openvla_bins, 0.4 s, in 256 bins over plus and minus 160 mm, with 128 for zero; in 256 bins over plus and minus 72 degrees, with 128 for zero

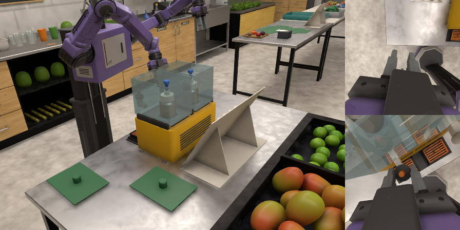R -49 -160 1418, 27 96 0, -88 25 -40, 36. L 183 -523 1672, 24 94 23, -75 33 -58, 26. Base. Camera 718, -4 -89 -45

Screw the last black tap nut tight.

128 128 128 129 142 135 72 128 128 128 128 128 128 69 128 128 128
